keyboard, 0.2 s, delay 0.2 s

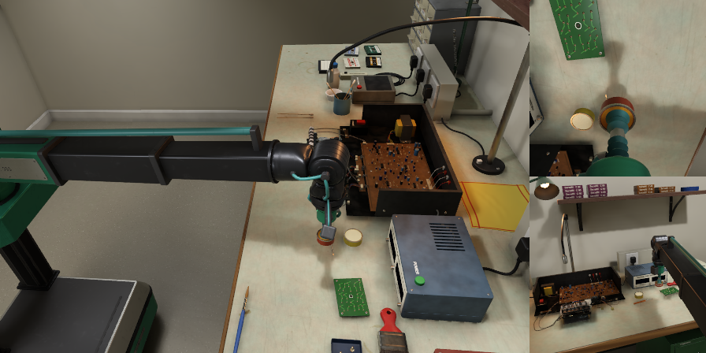R 93 626 579, 1 100 0, -99 1 -13, 0. Camera 721, -4 62 78, 100 6 0

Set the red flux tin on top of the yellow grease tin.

> d25 f5 w23
